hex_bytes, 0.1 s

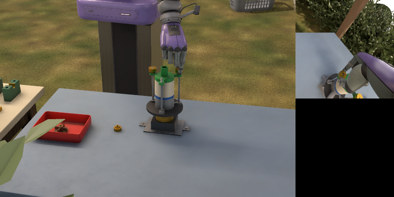R 85 559 1243, 1 100 1, 10 1 -99, 2, tips 15 32 121, 15 65 123, 7 33 78, -8 29 70, -16 30 61. Base. Camera 1561, -1 47 88, 100 2 0

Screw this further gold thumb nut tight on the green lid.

7FE805800800803A9DFFF8008008008008008008007FD7F18017FC7F2800800800800800800
